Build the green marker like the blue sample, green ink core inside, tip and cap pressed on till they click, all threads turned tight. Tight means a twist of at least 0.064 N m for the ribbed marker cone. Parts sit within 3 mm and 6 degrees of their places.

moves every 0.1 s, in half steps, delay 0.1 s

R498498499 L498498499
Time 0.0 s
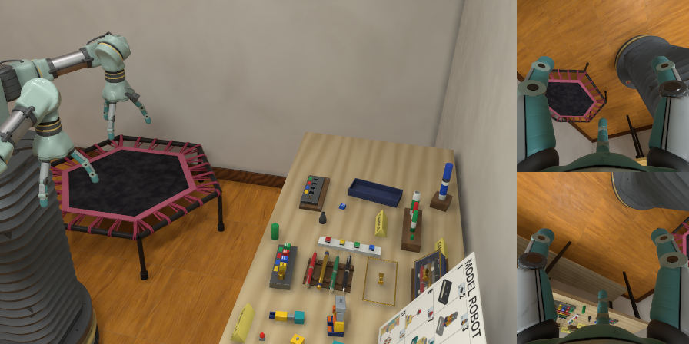C532 R377682531500600500518500598142t500418647i571541647m429541647e346647472 L392689628500600500482500402142t500582647i571459647m429459647e373650692

B502501498
B506505494
B511510488
B517515482
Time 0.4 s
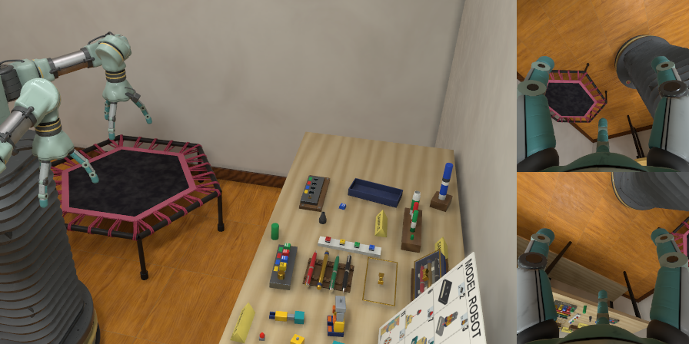C532 R378682530500600500519500598142t500418647i571541647m429541647e347647472 L394688627500600500481500402142t500582647i571459647m429459647e377650692

B523519476
B530523470
B535527464
B540531460
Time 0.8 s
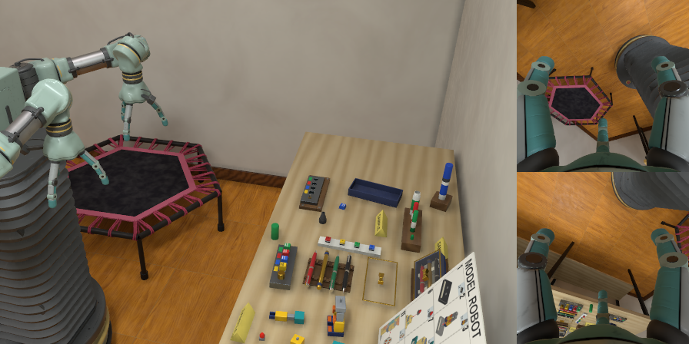C532 R385682529500600500526500597142t500418647i571541647m429541647e349647473 L408689625500600500474500403142t500582647i571459647m429459647e391650691

B544534455
B548537451
B551540447
B554542445
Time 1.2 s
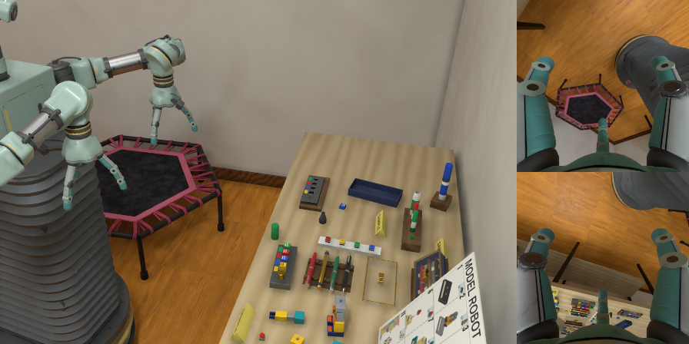C532 R399682526500600500540500591142t500418647i571541647m429541647e356647476 L437689617500600500460500409142t500582647i571459647m429459647e433650684

B557543442
B559544441
B560545439
B560546439
